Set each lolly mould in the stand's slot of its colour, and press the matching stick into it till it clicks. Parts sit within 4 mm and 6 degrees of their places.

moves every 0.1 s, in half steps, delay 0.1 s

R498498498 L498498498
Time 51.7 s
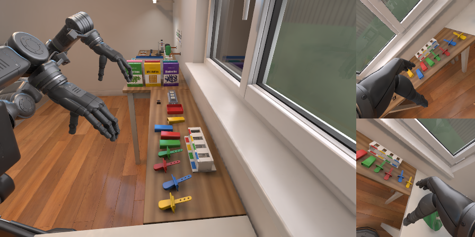C529 R444568356500600500600500495096t515488623i521606624m504606625r487607622l472604602e414531278 L436557438500600500400500505096t515512623i521394624m504394625r487393622l472396602e353542480

B500500494
B500500479
B500500460
B500500449
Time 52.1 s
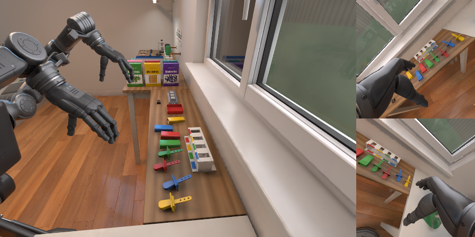C529 R444568350500600500599500489096t515488623i521606624m504606625r487607622l472604602e410531274 L440557432500600500401500510096t515512623i521394624m504394625r487393622l472396602e360542479

B500500449
B500500461
B500500480
hold
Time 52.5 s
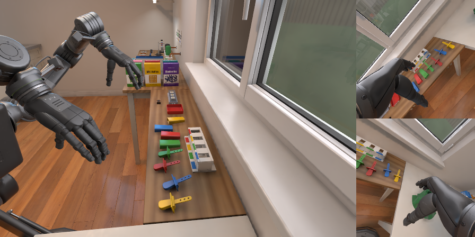C529 R443568337500600500598500478096t515488623i521606624m504606625r487607622l472604602e401531266 L449557419500600500402500522096t515512623i521394624m504394625r487393622l472396602e375542475

hold
hold
hold
hold
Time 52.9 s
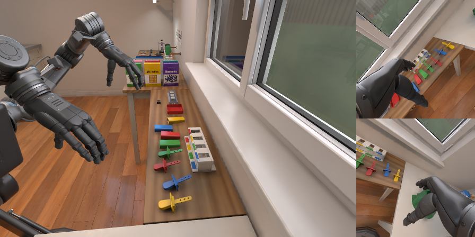C529 R443568338500600500598500478096t515488623i521606624m504606625r487607622l472604602e401531266 L449557419500600500402500522096t515512623i521394624m504394625r487393622l472396602e375542475

hold
Li499500500m500513500r500505501
Li496500500m500539491r500528499l501515506
Li495500500m501556468r501560478l505546502
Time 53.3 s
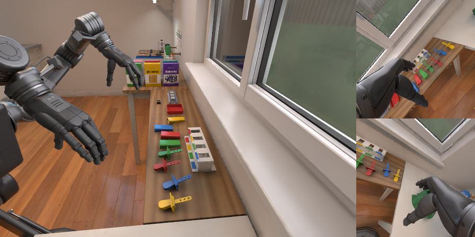C529 R443568338500600500598500478096t515488623i521606624m504606625r487607622l472604602e401531266 L449557419500600500402500522094t515512623i520394624m504412624r487404623l472400604e375542475

Li496500500m502544454r502557452l507562477
Lm502521461r505531448l505545454
Lm501505481l503516459
Lm500501494l501501482
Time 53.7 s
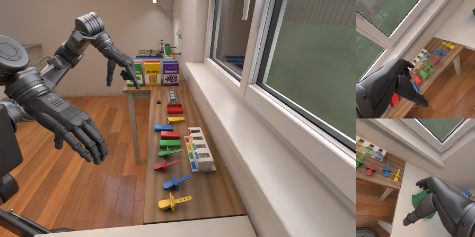C529 R443568338500600500598500478096t515488623i521606624m504606625r487607622l472604602e401531266 L449557419500600500402500522072t515512623i516395624m506456576r490460568l478462566e375542475

Ll501499495
L500504502502504500500t500496501i499509501l501499497
L507522513506514499500t500490501i499515501
L513544526511526496500t500488501i500515501
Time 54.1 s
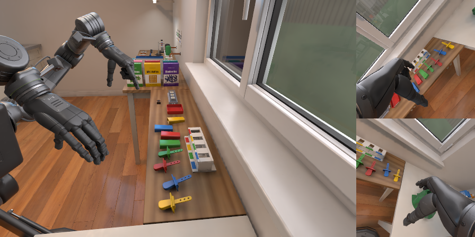C529 R443568337500600500598500478096t515488623i521606624m504606625r487607622l472604602e401531266 L450559420500600501403500525062t515507624i515404625m506457575r490460566l479461560e375544476

L522566541515540493500t500487500i500506500
R498498500 L527578548519548492500t500488500i500506500
L528586552519552490500t500493500i500509500m500500499r500500499l500500499
L526586552520552488500t500499500i500502500r499500500l500501500
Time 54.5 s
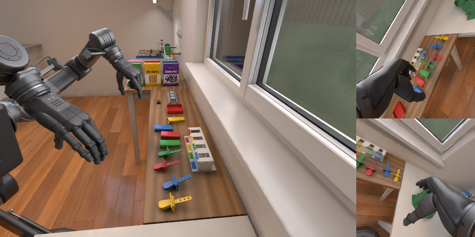C529 R443568338500600500598500478096t515488623i521606624m504606625r487607622l472604602e401531266 L455574430507599511415500552042t515493624i515415625m506457574r490460566l479461560e380565480

L526588552518554486500t500499500i500499500e541670488
L528586552517554484500i500498500e532650474
L527586554517552484500m500500501e513626471
L525584554515552483500e502606469
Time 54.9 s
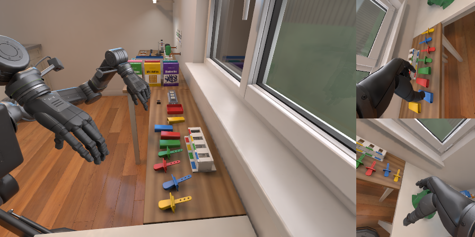C529 R443568338500600500598500478096t515488623i521606624m504606625r487607622l472604602e401531266 L462591440522596516439501579041t515492624i515415625m506457574r490460566l479461560e387595476

L525586556513552481500r501500500e489586474
L525586558512552479500
L525586558510552478500
L525580554508550480500
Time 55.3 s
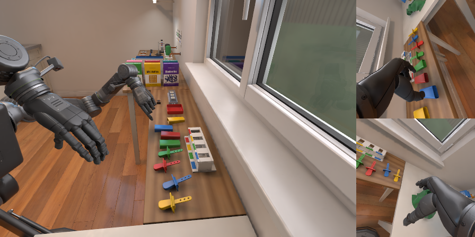C529 R443568338500600500598500478096t515488623i521606624m504606625r487607622l472604602e401531266 L468609452540591512470501595041t515492624i515415625m506457575r490460566l479461560e385610471

L521566545505542483500
L514546530504530487500
L507522515
hold
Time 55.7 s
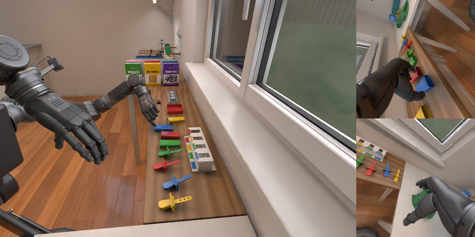C529 R443568338500600500598500478096t515488623i521606624m504606625r487607622l472604602e401531266 L472619458549587504491501600041t515492624i515415625m506457575r491460566l479461560e384614469

L498496498
L498496498502500500500
L498496498
hold
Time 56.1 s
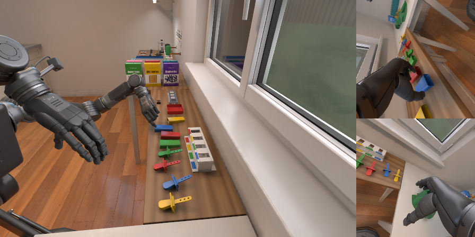C529 R443568338500600500598500478096t515488623i521606624m504606625r487607622l472604602e401531266 L472619458550587504491500600041t515492624i515415625m506457575r491460566l479461560e384613470

hold
hold
L495492497
hold
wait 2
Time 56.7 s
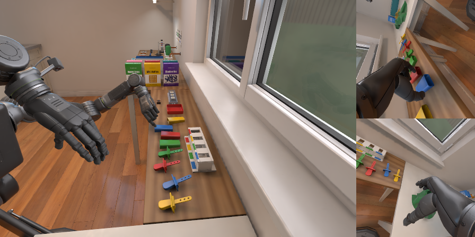C529 R443568338500600500598500478096t515488623i521606624m504606625r487607622l472604602e401531266 L472618458550587505491500600041t515492624i515415625m506457575r491460566l479461560e384613470

L498516502
L501534504
L503542504
L506536501t500498500i500503500
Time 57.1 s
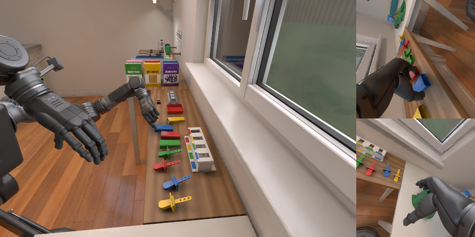C529 R443568338500600500598500478096t515488623i521606624m504606625r487607622l472604602e401531266 L472624459550587504491500600041t515492624i515415625m506457575r491460566l479461560e383616469

L506528499
L504520499t500493500i500507500m500500498r499500499l500499499
Lt500497500i500502500m501500500r499500500l500499500
L498502498t500496500i501504500m500500499
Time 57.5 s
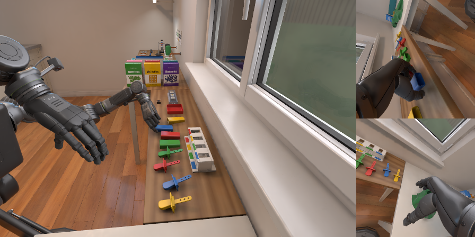C529 R443568338500600500598500478096t515488623i521606624m504606625r487607622l472604602e401531266 L473629459550587504491500600033t515487624i515421625m506457574r490460566l479461559e383617468

Lt499500500i500499500m500500501
Lt500496500i500505500
Lt500496500
Lt500496500i500505500
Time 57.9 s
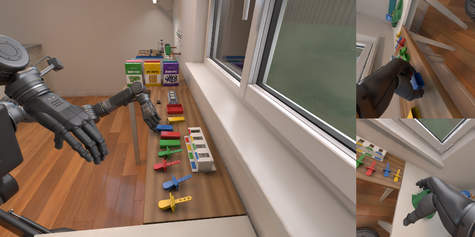C529 R443568338500600500598500478096t515488623i521606624m504606625r487607622l472604602e401531266 L473629459550587505491500600029t515484624i515424625m506457574r490460566l478460560e383617468

Lt500496500i500505500
Lt500499500i500502500
Lt500494499i500506499m500500498r500500499l501500499
Lt501490498i501510498m500500497r500500497l501500497
Lt501489498i501511498m500500497
Lt501488498i501512498m500500497r500500497l501500497
Lm500500497r500500497
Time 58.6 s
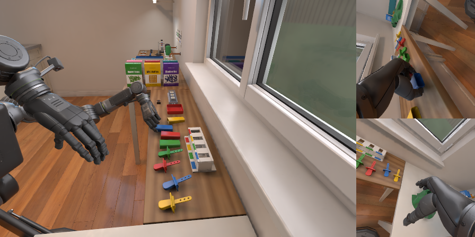C529 R443568338500600500598500478096t515488623i521606624m504606625r487607622l472604602e401531266 L473629459550587505491500600025t515482624i515427625m506457571r490460563l479460557e383617468

Lm500500497l500500498
Lm500500497r500500497l500500498
hold
L500492498498498500500m500500497r500499497l500499498
L500476498498492509500
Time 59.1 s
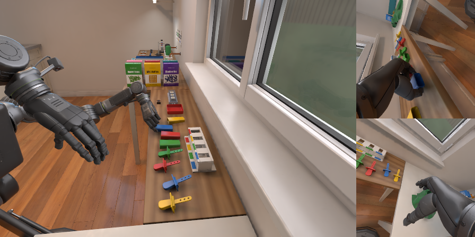C529 R443568338500600500598500478096t515488623i521606624m504606625r487607622l472604602e401531266 L473629459550587504491500600025t515482624i515427625m506457567r490460559l479460554e383617468

L503454495495482517500t500488498m500500497r500499498l500499498
L508428490493472526500
L515412481488464533500
L523408471484460536500m500499499r500499499l500499499
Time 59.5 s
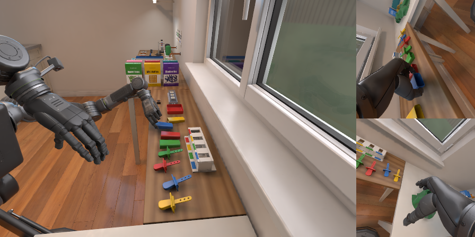C529 R443568338500600500598500478096t515488623i521606624m504606625r487607622l472604602e401531266 L474620458537593507478502597025t515482624i515427625m506456564r490459557l478459552e389608471

L529412462480458536500
L536424452476460535500
L540432443476460533500m500499500r500498499
L547442436473460530500
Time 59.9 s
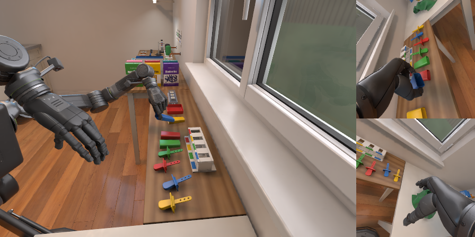C529 R443568338500600500598500478096t515488623i521606624m504606625r487607622l472604602e401531266 L479605450511599501451505587026t515482624i515427625m506456563r490458556l478458551e402596469

L550448431473460528500
L550458429470460526500
L549464427468462524500
L549472427465462521500
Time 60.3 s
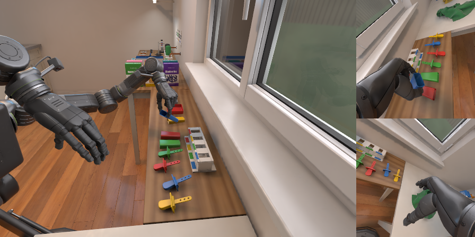C529 R443568338500600500598500478096t515488623i521606624m504606625r487607622l472604602e401531266 L488596437494598483429508570026t515482624i515427625m506455563r490457556l478458551e415594460

L551476427465462519500
L549482427465462517500
L551484425462462513500
L549486427459462510500
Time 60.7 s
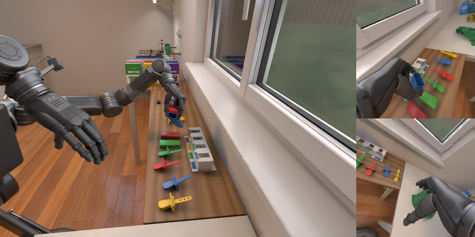C529 R443568338500600500598500478096t515488623i521606624m504606625r487607622l472604602e401531266 L498591421488590458413511547026t515482624i515427625m506455563r490457556l478458551e421596452

L551490427459462508500
L552494429460462506500
L552500429460462504500
L552506431459464500500
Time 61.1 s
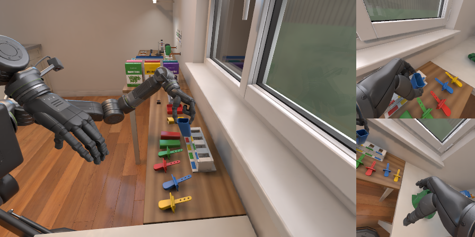C529 R443568338500600500598500478096t515488623i521606624m504606625r487607622l472604602e401531266 L509590406497574433403514520026t515482624i515427625m506455563r490457556l478458551e423604445

L555514437461466497500
L549522456467470496500
L536526475475478497500
L519518490485486497500
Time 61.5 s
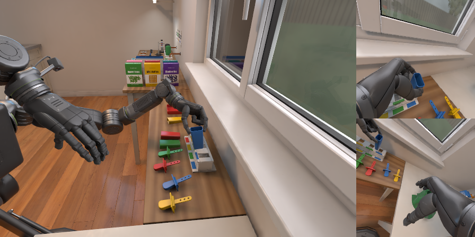C529 R443568338500600500598500478096t515488623i521606624m504606625r487607622l472604602e401531266 L520593395514556418402517495026t515482624i515427625m506455563r490457556l478458551e423613438

hold
hold
hold
L499506496502498500500
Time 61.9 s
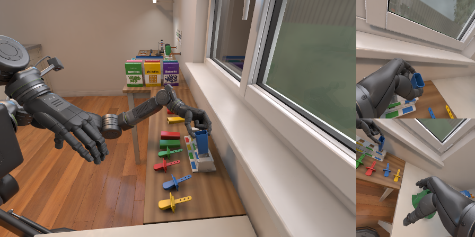C529 R443568338500600500598500478096t515488623i521606624m504606625r487607622l472604602e401531266 L522594394518552416402518490026t515482624i515427625m506455563r490457556l478458551e422615438

L503516495502498502500
L509528496501498508500
L516534501499498515500
L518538501498500521500
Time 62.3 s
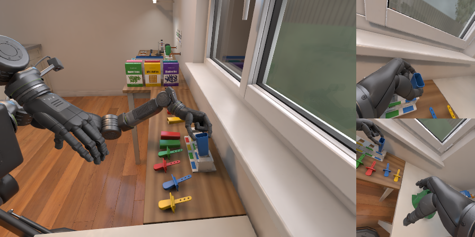C529 R443568338500600500598500478096t515488623i521606624m504606625r487607622l472604602e401531266 L524599394517553417402514489026t515482624i515427625m506455563r490457556l478458551e423615436

L518540501498500523500
L510538500499500518500
L504532501
L500522500
